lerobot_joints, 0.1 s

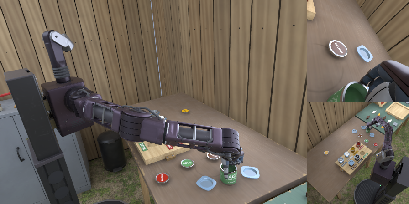R joints 95 86 -115 47 142 -63 -78, 376 -608 868, 0 0 -100, 92 40 0, 34, tips 13 7 105, 13 69 105, 5 37 60, -8 34 53, -18 33 48. Torso joints 604. Base. Camera -130 -945 1374, 52 77 -36, 79 -59 -12
{"j1.pos": 94.6, "j2.pos": 86.1, "j3.pos": -115.1, "j4.pos": 47.2, "j5.pos": 141.9, "j6.pos": -63.0, "j7.pos": -78.4, "grip.pos": 42, "thumb_x.pos": 12.6, "thumb_y.pos": 6.9, "thumb_z.pos": 104.5, "index_x.pos": 12.7, "index_y.pos": 69.4, "index_z.pos": 105.4, "middle_x.pos": 5.3, "middle_y.pos": 36.7, "middle_z.pos": 59.9, "ring_x.pos": -8.2, "ring_y.pos": 33.8, "ring_z.pos": 53.2, "little_x.pos": -17.8, "little_y.pos": 32.8, "little_z.pos": 48.2, "t1.pos": 604.3, "forward.pos": 0.0, "left.pos": 0.0, "turn_left.pos": 0.0}

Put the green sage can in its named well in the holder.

{"j1.pos": 97.1, "j2.pos": 87.3, "j3.pos": -113.6, "j4.pos": 49.3, "j5.pos": 137.7, "j6.pos": -64.2, "j7.pos": -75.7, "grip.pos": 22, "thumb_x.pos": 13.1, "thumb_y.pos": 23.4, "thumb_z.pos": 103.0, "index_x.pos": 13.6, "index_y.pos": 53.4, "index_z.pos": 103.4, "middle_x.pos": 5.3, "middle_y.pos": 36.7, "middle_z.pos": 57.0, "ring_x.pos": -8.2, "ring_y.pos": 33.8, "ring_z.pos": 51.3, "little_x.pos": -16.9, "little_y.pos": 33.3, "little_z.pos": 46.2, "t1.pos": 604.3, "forward.pos": 0.0, "left.pos": 0.1, "turn_left.pos": 0.0}
